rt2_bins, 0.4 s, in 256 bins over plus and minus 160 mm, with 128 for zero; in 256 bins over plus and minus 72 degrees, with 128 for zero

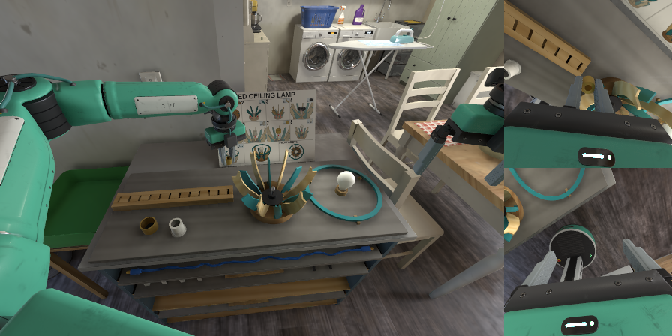R 499 -279 338, 0 0 -100, 0 -100 0, 110. L 619 221 169, 0 0 -100, 70 -72 0, 20. Base. Head 14 42. Camera 136 20 604, 72 18 -67, 24 -97 0

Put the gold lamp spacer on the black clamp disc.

0 128 127 128 128 128 128 0 114 40 118 128 128 128 255 128 128 128 128 128
